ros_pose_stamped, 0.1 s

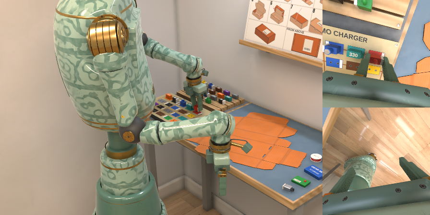R 362 -308 58, 0 0 -100, 0 -100 0, 110. L 317 321 29, 8 5 -100, 61 -79 1, 31. Base. Camera 248 -1554 927, -5 90 -43, 100 2 -7
right_pose: {position: {x: 0.3617, y: -0.3080, z: 0.0580}, orientation: {x: -1.000, y: 0.000, z: 0.000, w: 0.000}}
right_gripper: {position: 0.1100}
left_pose: {position: {x: 0.3173, y: 0.3210, z: 0.0292}, orientation: {x: -0.946, y: -0.320, z: -0.045, w: 0.012}}
left_gripper: {position: 0.0308}
base: {forward: 0.0000, left: 0.0000, turn_left: 0.000}

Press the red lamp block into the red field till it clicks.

left_pose: {position: {x: 0.3170, y: 0.3215, z: 0.0179}, orientation: {x: -0.946, y: -0.320, z: -0.046, w: 0.012}}
left_gripper: {position: 0.0008}
